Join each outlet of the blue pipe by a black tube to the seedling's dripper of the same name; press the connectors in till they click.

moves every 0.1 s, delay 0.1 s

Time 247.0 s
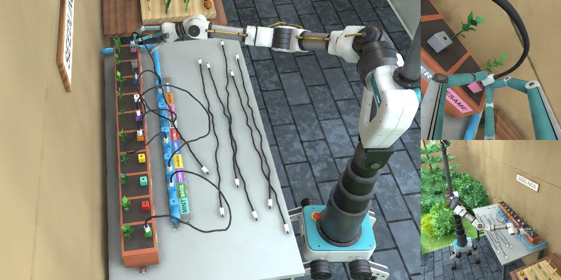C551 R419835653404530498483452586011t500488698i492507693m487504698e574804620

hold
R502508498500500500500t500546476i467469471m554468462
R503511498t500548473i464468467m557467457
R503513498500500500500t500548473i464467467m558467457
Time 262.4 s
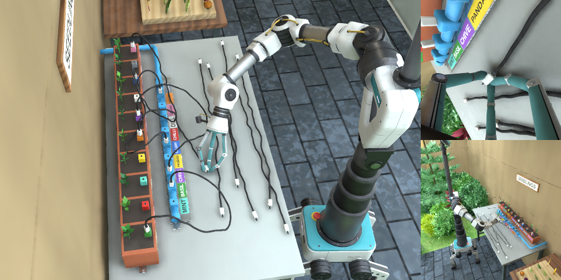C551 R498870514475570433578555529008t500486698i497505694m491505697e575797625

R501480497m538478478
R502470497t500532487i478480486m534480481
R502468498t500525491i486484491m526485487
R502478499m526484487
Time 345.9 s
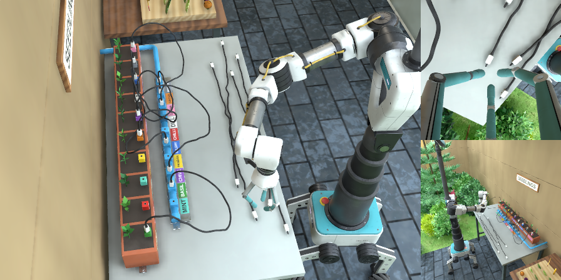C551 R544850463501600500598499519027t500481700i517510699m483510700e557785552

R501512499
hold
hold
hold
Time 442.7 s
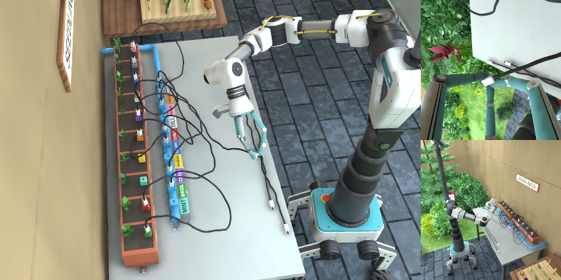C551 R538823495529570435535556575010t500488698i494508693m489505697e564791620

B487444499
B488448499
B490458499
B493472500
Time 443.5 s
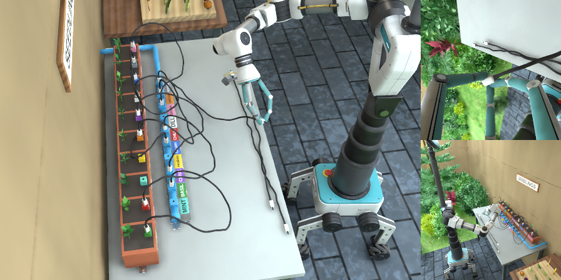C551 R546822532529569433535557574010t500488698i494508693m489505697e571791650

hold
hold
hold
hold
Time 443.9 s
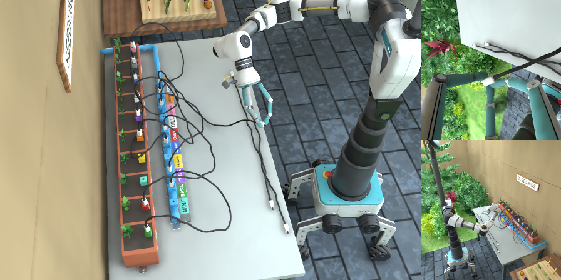C551 R545823529529570434535556575010t500488698i494508693m489505697e571791651

hold
hold
hold
Rt499531487m540481478
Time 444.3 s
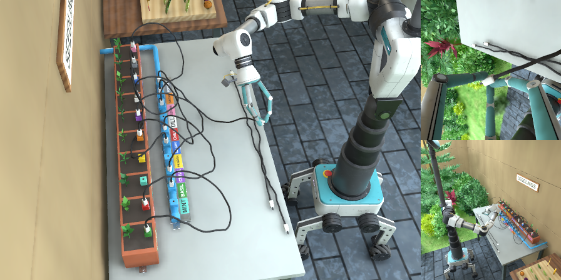C551 R545823531529569434535557575010t500488698i494508693m489505697e572791652

hold
R500499503500500501500
R499498509501499502500
R497497521501499504500
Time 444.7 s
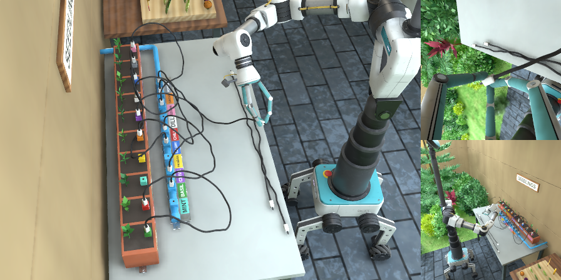C551 R545823530529569434535557575010t500488698i494508693m489505697e572791651

R494496532502498506500
R491495545502497509500
R489494554503496511500
R489493560504496512500
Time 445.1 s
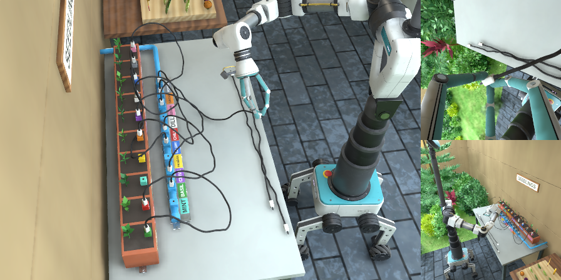C551 R543822541525572436529558576010t500488698i494508693m489505697e574789659

R489493562504496512500
R488493563504496512500
R487493563503496512500
R488493563504496512500
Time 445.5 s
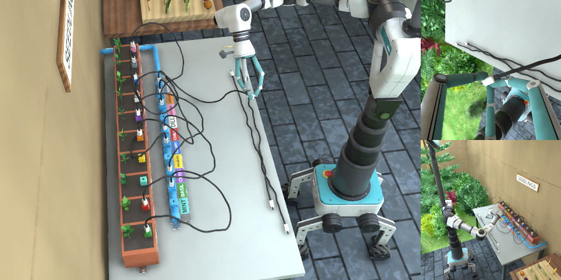C551 R538820560518577439519558579010t500488698i494508693m489505697e582784672

R488493562504496512500
R488493562504496512500
R488493562504496512500
R488494563504496512500
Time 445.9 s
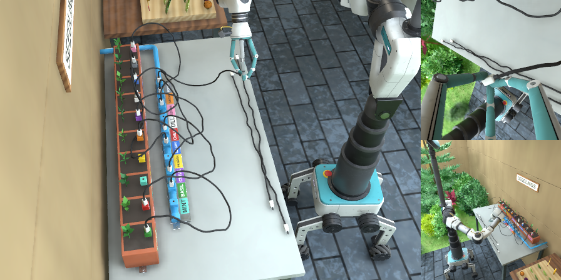C551 R532818586508582443505557582010t500488698i494508693m489505697e591780684

R488494563504496512500
R488494562504496512500e530489524
R488494562504496512500e529488522
R488493562504496512500t499530487m541482477
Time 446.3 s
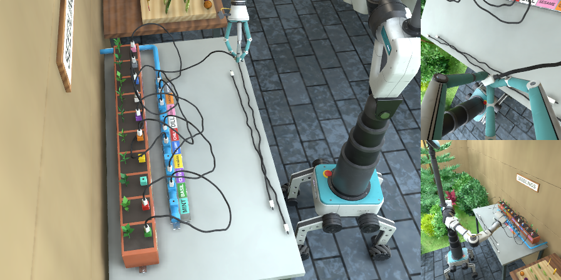C551 R527817606499584446494553584010t500488698i494508693m489505697e601777693

R488493562504496512500
R488493563504497512500
R488494563504497512500
R488494563504496512500
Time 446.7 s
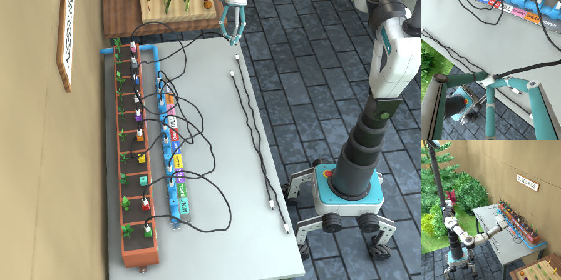C551 R521815632488586450481547586010t500488698i494508693m489505697e611773700

R488494563504496512500
R488494563504496512500
R488494562504497512500
R489494560504496513500
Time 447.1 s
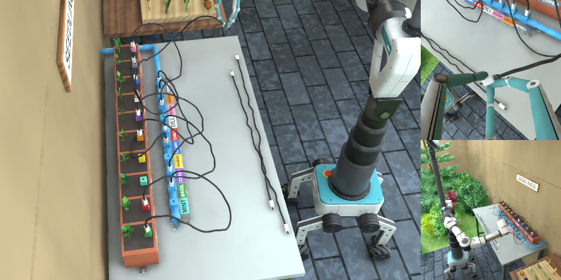C551 R516813655478585453471540587010t500488698i494508693m489505697e618771703

R489494556504496513500
R489494542504496513500
R489496521504497513500
R489497491504496513500
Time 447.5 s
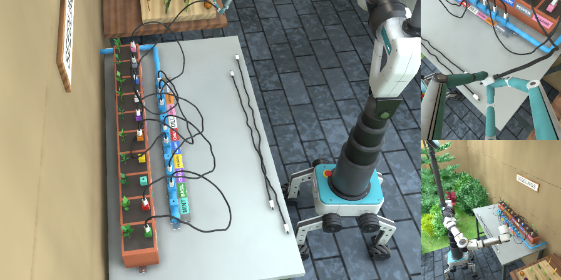C551 R510811675467583455461532586010t500488698i494508693m489505697e622770705

R490498464504496514500
R490498442504496514500e506501502
R490500429504496514500e501503500
R490499423504496514500e496504498
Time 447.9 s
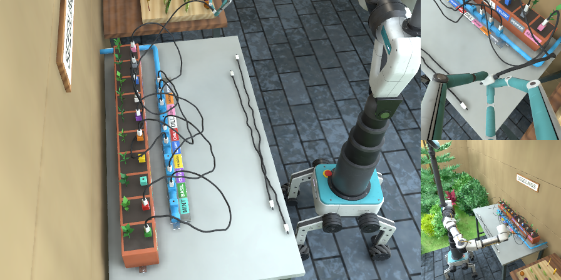C551 R505810667456579457452521586010t500488698i494508693m489505697e625771706

R490500421503495514500
R491500421503495515500
R491500422503495515500
R491500422504495515500
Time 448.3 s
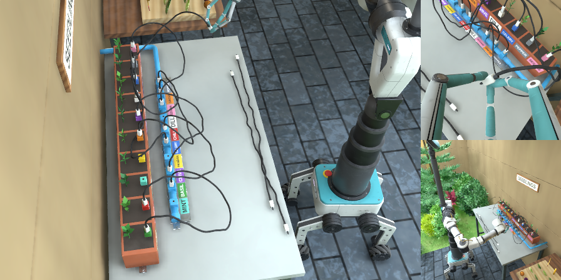C551 R501810641445572458445508583010t500488698i494508693m489505697e622773705

R491500422504495514500
R488502424504495514500
R485504428503496514500
R478508436503496514500e465516475
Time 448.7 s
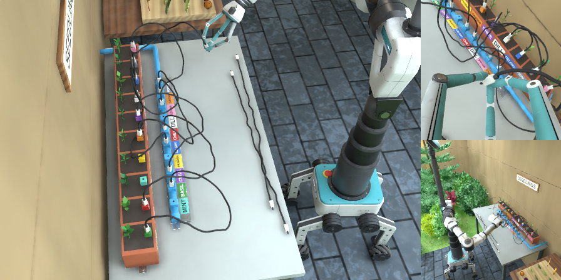C551 R496810613436564457440494580010t500488698i494508693m489505697e611778699

R469512446503496514500
R457519457504495514500
R448525467504495514500
R442529473504496514500
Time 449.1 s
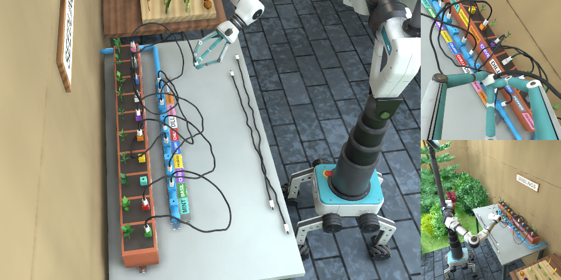C551 R485814593428554456438481576010t500488698i494508693m489505697e598784689

R440530476504496514500
R445531478504497513500
R452531479503497512500
R466531481503498510500
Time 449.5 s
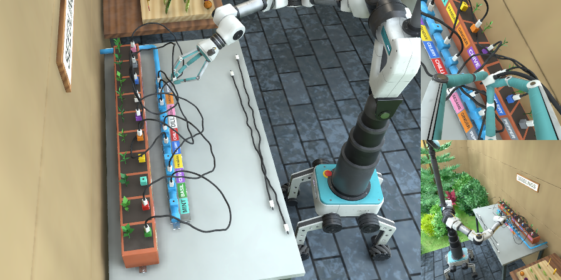C551 R464824584423544454438467572010t500488698i494508693m489505697e587792675

R478531483502499507500
R491532484501499505500
R498532484t500533485i478476484m539478478
R502529485501500503500
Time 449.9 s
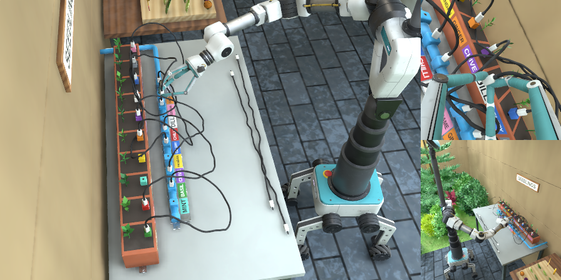C551 R454835577420538453440460569010t500488698i494508693m489505697e583798665

R503527486501500502500
R503521488
R503515491
R502508494
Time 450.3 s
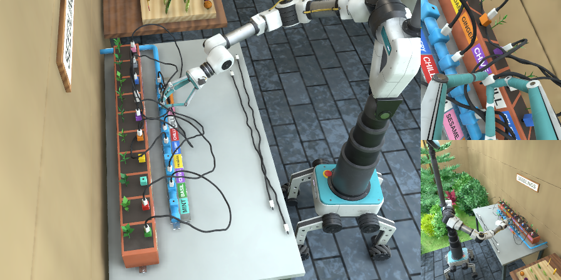C551 R454845573420536453441458569010t500488698i494508693m489505697e583804661

R502503496
hold
hold
hold
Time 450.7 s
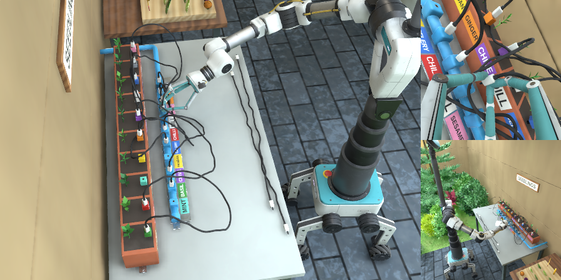C551 R454847571420536453441458569010t500488698i494508693m489505697e583805659

hold
hold
hold
R503498499
hold
hold
R502499498
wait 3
R499503500499499500500
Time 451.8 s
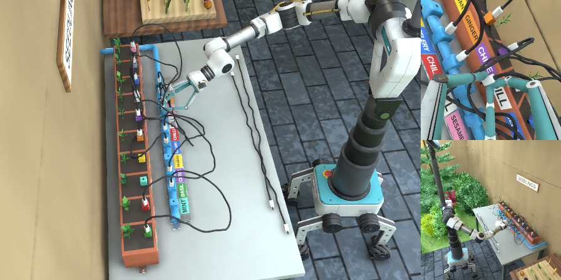C551 R454847572420536453441458569010t500488698i494508693m489505697e583805660

R495507503499499499500
R494513505
R497515502
R503513498
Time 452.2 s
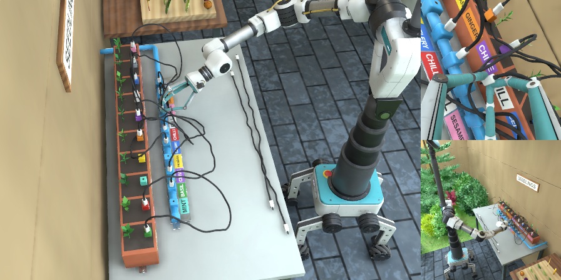C551 R453849573420536452440459568010t500488698i494508693m489505697e580801659

R506507495
R511503492
R513500490
R515500489
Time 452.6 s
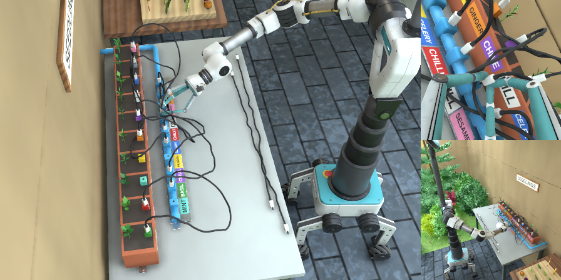C551 R453853572420536452440459568010t500488698i494508693m489505697e580802658

R514499490
R508498494
R501497499
R495497503
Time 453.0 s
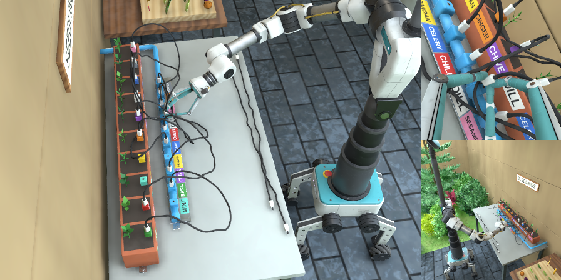C551 R457854570420537452440459568010t500488698i494508693m489505697e585809658

R493498505
R495498504
hold
hold
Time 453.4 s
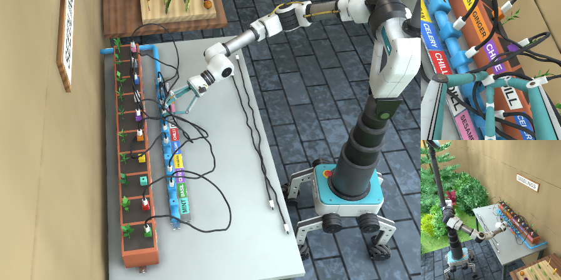C551 R455853571420537452440459568010t500488698i494507693m489505697e582805658

R502498499
hold
hold
hold
